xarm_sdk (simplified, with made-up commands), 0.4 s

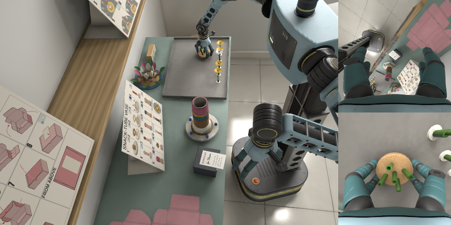R 273 -588 24, 1 0 -100, -47 88 0, 65, tips 19 -41 131, 19 41 131, -19 41 131, -19 -41 131. L 369 428 544, 0 0 -100, 96 28 0, 112, tips 19 66 131, 19 -66 131, -19 -66 131, -19 66 131. Base. Camera 589 760 1362, 0 -58 -81, -97 20 -14
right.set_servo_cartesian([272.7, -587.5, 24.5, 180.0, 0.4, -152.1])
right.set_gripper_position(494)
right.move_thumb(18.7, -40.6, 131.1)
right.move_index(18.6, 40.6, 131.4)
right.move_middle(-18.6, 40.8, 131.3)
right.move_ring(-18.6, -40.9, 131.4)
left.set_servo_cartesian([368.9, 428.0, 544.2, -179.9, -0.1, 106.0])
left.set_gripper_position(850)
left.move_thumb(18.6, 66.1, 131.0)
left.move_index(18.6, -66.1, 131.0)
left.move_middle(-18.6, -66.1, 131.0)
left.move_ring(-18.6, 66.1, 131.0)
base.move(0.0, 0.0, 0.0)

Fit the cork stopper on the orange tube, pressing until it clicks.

right.set_servo_cartesian([273.6, -587.5, 87.4, 179.9, 0.3, -152.0])
right.set_gripper_position(380)
right.move_thumb(18.5, -29.3, 130.4)
right.move_index(18.6, 21.1, 129.3)
right.move_middle(-18.6, 22.0, 129.4)
right.move_ring(-18.6, -21.0, 129.3)
left.set_servo_cartesian([368.8, 428.1, 544.3, -179.9, -0.1, 106.0])
base.move(0.0, -0.1, 0.0)
